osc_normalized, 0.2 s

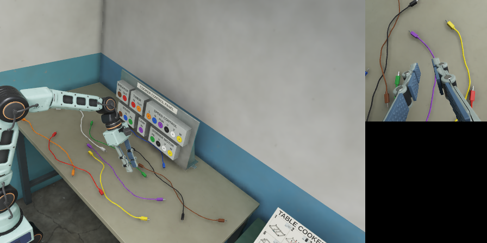R 496 -179 143, 14 -54 -83, -96 -27 1, 26. Base. Camera -176 -845 1072, 68 47 -57, 66 -72 20

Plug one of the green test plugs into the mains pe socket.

[0.166, 0.056, -0.054, -0.092, -0.017, -0.201, 0.62, 0.000, 0.000, 0.000]
